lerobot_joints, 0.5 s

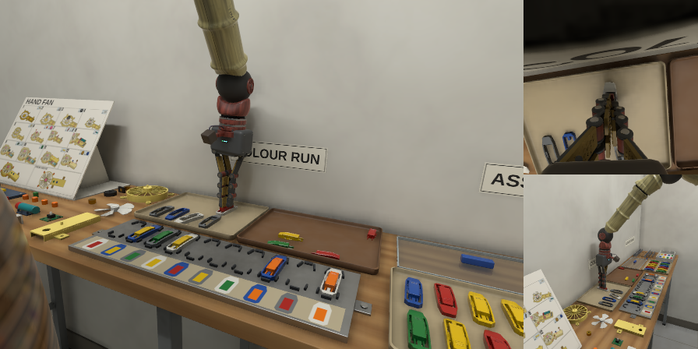R joints -7 46 25 70 5 37 9, 709 97 37, 3 6 -100, -12 -99 -6, 0. Torso joints 289. Base. Camera 85 -257 267, 90 38 -22, 40 -92 4
{"j1.pos": -6.8, "j2.pos": 45.6, "j3.pos": 25.5, "j4.pos": 70.1, "j5.pos": 5.3, "j6.pos": 37.0, "j7.pos": 9.4, "grip.pos": 0, "t1.pos": 288.5, "forward.pos": 0.0, "left.pos": 0.0, "turn_left.pos": 0.0}

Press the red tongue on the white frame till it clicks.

{"j1.pos": -6.6, "j2.pos": 47.8, "j3.pos": 26.0, "j4.pos": 69.3, "j5.pos": 6.3, "j6.pos": 36.6, "j7.pos": 8.3, "grip.pos": 0, "t1.pos": 287.3, "forward.pos": 0.0, "left.pos": 0.1, "turn_left.pos": 0.0}
